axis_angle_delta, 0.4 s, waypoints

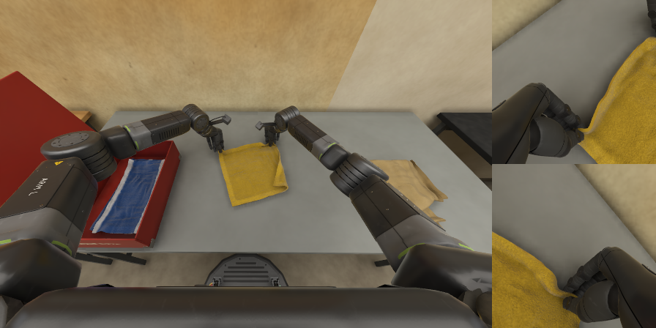R 650 -114 16, -12 -3 -99, 96 26 -12, 0, tips 14 38 125, 22 53 126, 2 52 126, -13 47 122, -28 49 109. L 581 116 43, -28 -16 -95, -96 10 27, 0, tips 15 -43 124, 21 -51 126, 4 -49 126, -13 -47 122, -28 -49 109. Base. Head 0 52. Camera 79 1 601, 60 0 -80, 0 -100 0

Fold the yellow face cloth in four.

right position: -0.6 -0.4 0.4; rotation: -0.05 0.11 -0.99 1.0; thumb: 0.7 4.4 -2.6; index: -0.3 -2.5 -1.3; middle: 0.3 -1.4 -0.8; ring: 0.0 0.0 0.0
left position: 0.0 -0.1 0.9; rotation: -0.02 -1.00 0.00 1.4; thumb: 0.6 -3.9 -2.4; index: -0.3 2.5 -1.3; middle: 0.1 1.2 -0.8; ring: 0.0 0.0 0.0; little: 0.0 0.0 0.0
base: 0.0 0.0 0.0
head: 0.0 -0.1
